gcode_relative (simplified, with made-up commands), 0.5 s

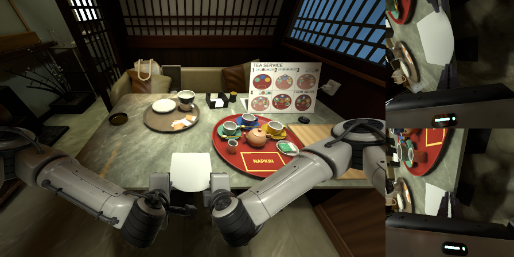R 403 -80 19, 65 -1 -76, -76 1 -65, 8. L 403 82 23, 64 -1 -77, -77 1 -64, 3. Base. Camera 154 -2 514, 75 -1 -66, -2 -100 0

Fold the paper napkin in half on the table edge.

T1 G91 G1 X0.0 Y0.0 Z0.0 A0.0 B0.0 C0.0 S3.3
T2 G91 G1 X0.0 Y0.0 Z0.0 A0.0 B0.0 C0.0 S3.3
